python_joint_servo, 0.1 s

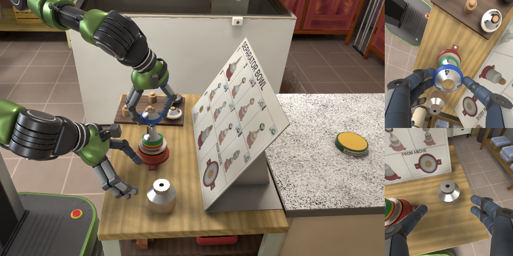R joints 14 -13 91 58 -63 38, 506 -217 94, 68 0 -73, 1 -100 0, 81, tips 0 -50 145, 12 49 146, -12 49 146. L joints -38 16 77 -37 -76 -112, 524 -43 141, 0 0 -100, 89 45 0, 52, tips 0 34 145, 12 -34 147, -12 -35 146. Torso joints 798. Base. Camera 647 -744 651, -2 79 -61, 100 5 4
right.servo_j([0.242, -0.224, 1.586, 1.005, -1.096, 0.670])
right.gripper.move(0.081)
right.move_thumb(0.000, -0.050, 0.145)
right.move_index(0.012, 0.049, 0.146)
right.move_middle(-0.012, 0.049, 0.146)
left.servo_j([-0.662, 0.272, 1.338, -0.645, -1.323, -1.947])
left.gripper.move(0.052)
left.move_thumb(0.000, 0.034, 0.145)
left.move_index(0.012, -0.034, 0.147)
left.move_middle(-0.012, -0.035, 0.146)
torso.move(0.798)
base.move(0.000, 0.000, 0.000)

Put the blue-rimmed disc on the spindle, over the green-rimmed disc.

left.servo_j([-0.667, 0.269, 1.292, -0.670, -1.280, -1.902])
left.gripper.move(0.037)
left.move_thumb(0.000, 0.022, 0.142)
left.move_index(0.012, -0.022, 0.145)
left.move_middle(-0.012, -0.023, 0.144)
